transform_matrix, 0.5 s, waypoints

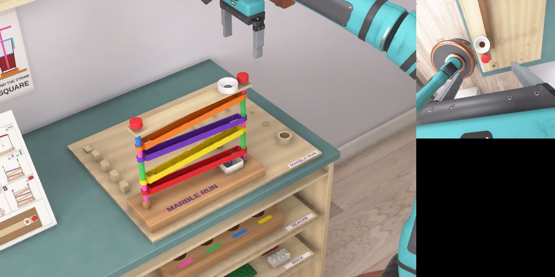R 525 132 394, 0 0 -100, 99 -11 0, 110. Camera -530 1051 1209, 63 -48 -62, -63 -77 -4
matrix: 0.107 0.994 0.002 0.525 0.994 -0.107 0.003 0.132 0.003 0.002 -1.000 0.394; gripper: 0.110

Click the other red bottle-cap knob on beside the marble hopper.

done
